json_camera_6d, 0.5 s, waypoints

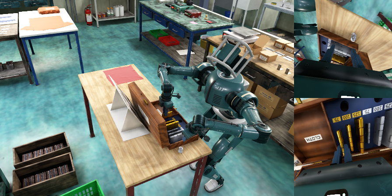R 124 106 1494, -1 82 57, 43 52 -74, 8. L 242 229 1285, -10 52 85, -84 41 -35, 51. Base. Camera 1066, 2 -81 -58
{"right": {"position": [0.124, 0.106, 1.494], "rotation": [0.904, -0.237, 0.357, 0.428, 0.517, -0.741], "gripper": 0.008}, "left": {"position": [0.242, 0.229, 1.285], "rotation": [0.530, 0.750, -0.396, -0.843, 0.413, -0.346], "gripper": 0.051}, "base": [0.000, 0.000, 0.000]}

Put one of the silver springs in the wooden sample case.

{"right": {"position": [0.122, 0.124, 1.513], "rotation": [0.904, -0.236, 0.357, 0.427, 0.534, -0.730], "gripper": 0.000}, "left": {"position": [0.236, 0.241, 1.310], "rotation": [-0.247, 0.676, -0.695, -0.967, -0.213, 0.137], "gripper": 0.051}, "base": [0.000, 0.000, 0.000]}
